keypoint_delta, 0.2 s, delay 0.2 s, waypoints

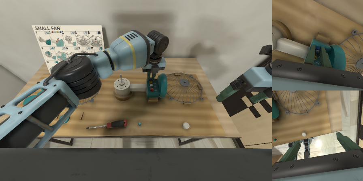R 351 289 172, 0 100 1, 100 0 -3, 110. L 84 413 381, 1 100 0, 99 -1 17, 16. Base. Head 0 55. Camera 515, 0 82 58, 100 0 0

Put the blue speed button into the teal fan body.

R499500501501499500501499500 L500512500483500495514499500 B500500500
